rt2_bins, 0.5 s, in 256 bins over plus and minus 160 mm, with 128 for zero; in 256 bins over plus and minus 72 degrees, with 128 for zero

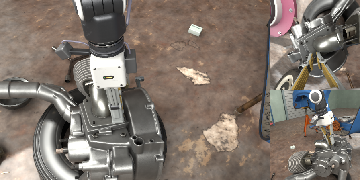R 362 -307 339, -16 -16 -97, 99 -2 -16, 13. Camera 24 -275 871, 60 -11 -79, -4 -99 10

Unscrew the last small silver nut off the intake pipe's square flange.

0 125 126 131 143 130 181 242
